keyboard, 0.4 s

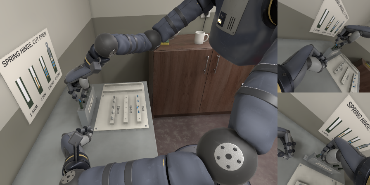R -227 369 495, -9 100 0, -100 -9 -4, 0, tips 14 39 124, 16 56 126, 6 44 72, -10 40 64, -21 39 58. L -185 431 396, 31 34 89, 94 0 -33, 0, tips 14 -39 123, 21 -48 125, 4 -49 125, -12 -51 122, -28 -53 110. Base. Camera 499, -2 58 81, 100 3 0

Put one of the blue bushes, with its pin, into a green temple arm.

R> f2 w1
